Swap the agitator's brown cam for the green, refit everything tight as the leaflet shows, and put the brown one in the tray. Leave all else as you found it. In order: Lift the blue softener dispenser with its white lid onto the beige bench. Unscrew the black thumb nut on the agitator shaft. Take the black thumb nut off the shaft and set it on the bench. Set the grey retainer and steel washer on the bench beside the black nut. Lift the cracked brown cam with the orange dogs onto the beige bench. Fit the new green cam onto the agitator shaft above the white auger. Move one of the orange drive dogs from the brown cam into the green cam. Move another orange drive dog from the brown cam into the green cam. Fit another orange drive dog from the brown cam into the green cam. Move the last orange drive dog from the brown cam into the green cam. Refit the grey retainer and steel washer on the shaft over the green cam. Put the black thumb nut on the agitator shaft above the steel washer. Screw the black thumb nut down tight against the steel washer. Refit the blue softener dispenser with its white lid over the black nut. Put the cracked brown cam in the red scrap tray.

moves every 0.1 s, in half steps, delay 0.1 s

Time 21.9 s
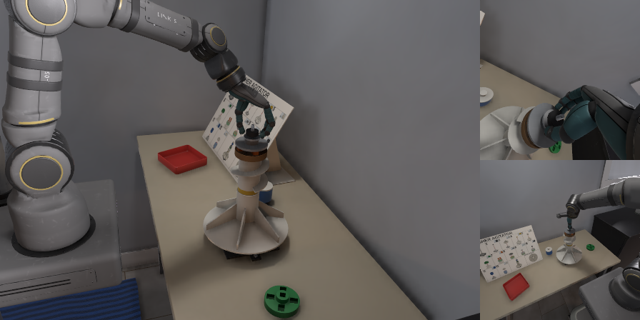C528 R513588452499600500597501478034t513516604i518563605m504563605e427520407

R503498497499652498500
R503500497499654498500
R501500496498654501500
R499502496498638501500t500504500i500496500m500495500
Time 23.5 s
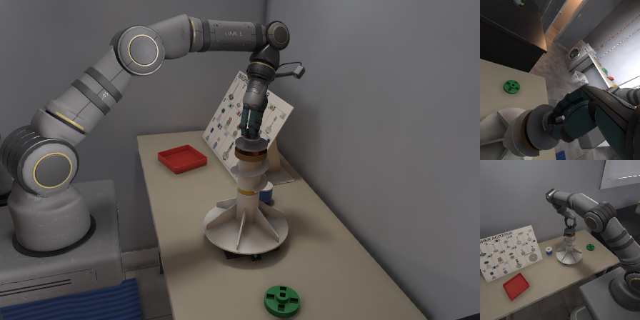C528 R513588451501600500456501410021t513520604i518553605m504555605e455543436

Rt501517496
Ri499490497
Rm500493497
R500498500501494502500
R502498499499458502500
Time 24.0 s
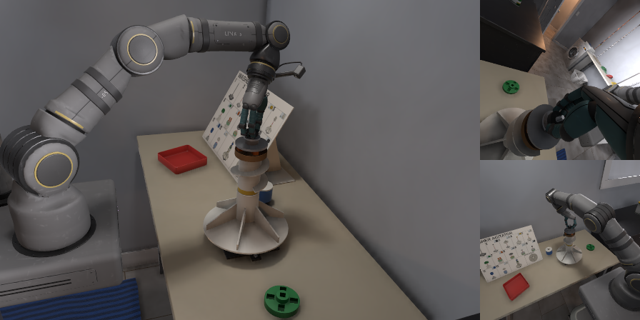C528 R513588451501600500455501411021t513521604i519553605m504555605e454544437

R502498501499414502500
R502498501501374502500
R501498502500354500500
R500498500500346500500
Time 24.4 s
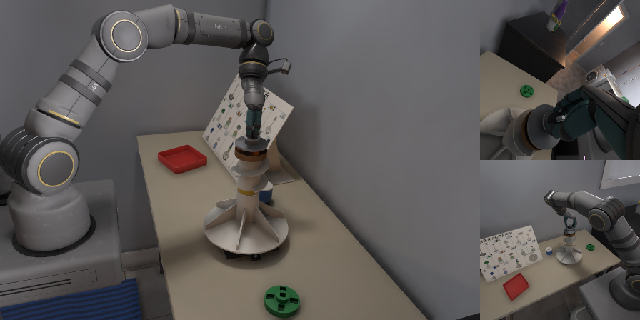C528 R514588451500600500491500400020t513521604i518553605m503555605e447537435

R500498500498346499500
R498498501498346501500
R498498501500346500500
R498498501500350500500t498517495
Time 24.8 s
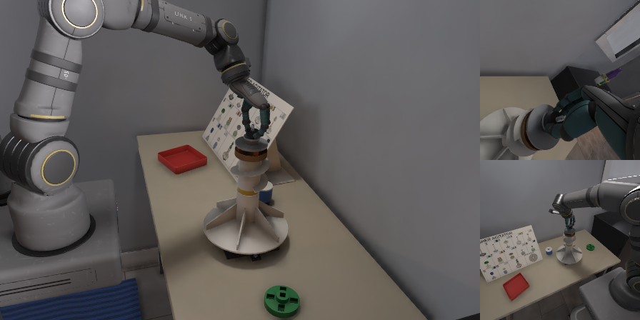C528 R514588452499600500579501439020t514520604i518553605m503554605e433524421

R498498499499358498500
R498500499499372498500
R497498497501386498500
R499498496501398498500
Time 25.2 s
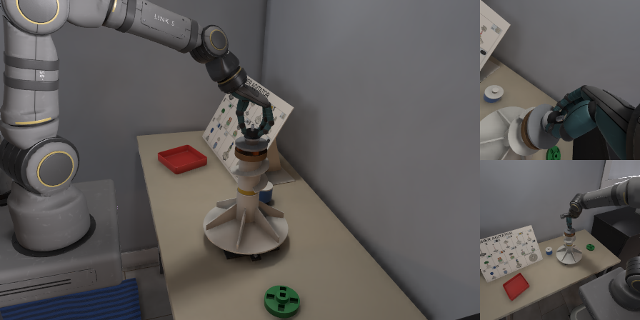C528 R513588453499600500599501515020t514521604i518553605m503555605e425519406

R500498494501402498500
R500500494499402498500
R503498495501400498500
R503498495502392499500
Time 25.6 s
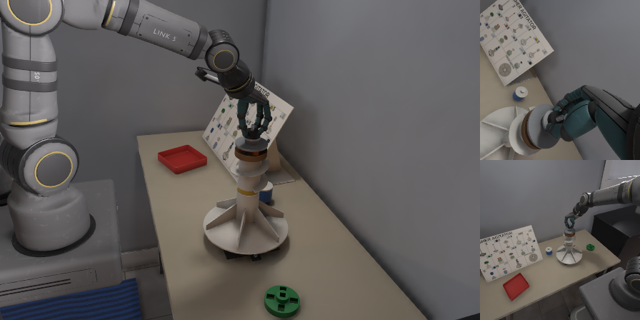C528 R512588453499600499579501561020t514522604i518554605m503555605e425519404

R503498495502376499500
R503498495502360499500
R503498495502350499500
R503498495502346499500e620564555
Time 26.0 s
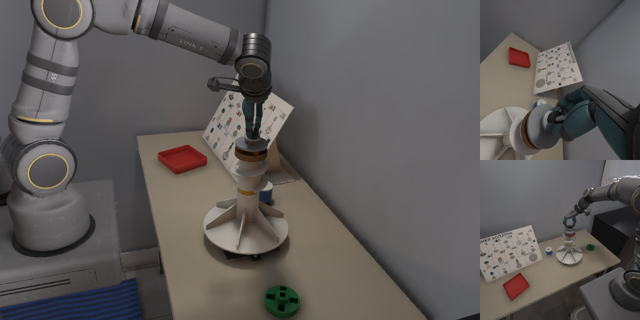C528 R512588452500600499522501597021t514521604i518554605m503555605e435522411

R505498496502344501500
R505498496502362501500t497515495i499489496
R505500496502396501500
R503498497501430502500
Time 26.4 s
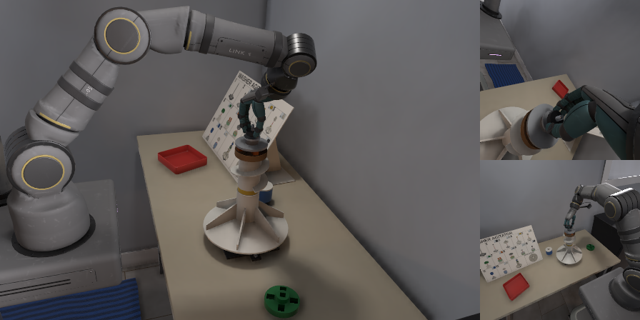C528 R512588452500600500433500574021t514522604i519554605m503555605e454533419

R504498499500450500500
R504498499500458500500
R504498499500460500500
R502500499500458500500
